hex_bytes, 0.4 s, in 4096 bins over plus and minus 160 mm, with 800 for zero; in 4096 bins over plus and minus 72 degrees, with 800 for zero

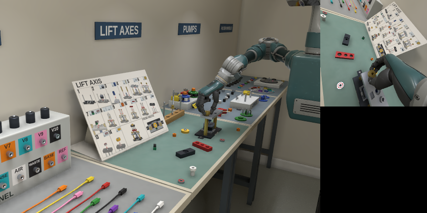R 225 388 1328, 1 100 -1, -98 1 -21, 17, tips 15 31 124, 24 64 125, 6 62 125, -10 42 56, -22 42 51. Base. Camera 504, 1 27 96, 100 -5 0

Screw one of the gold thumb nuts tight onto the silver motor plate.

80B7FB8017FF809930FA48008267F47F57F28008017E6800800800800800800800800800800
